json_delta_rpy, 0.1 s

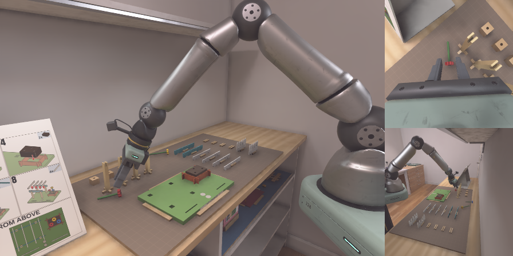R 642 -200 865, 49 5 -87, 12 -99 0, 30. Base. Camera 521 447 1202, -15 -95 -27, -99 15 0

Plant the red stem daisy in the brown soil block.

{"arm": {"position": {"x": -1.2, "y": 0.1, "z": -4.8}}}
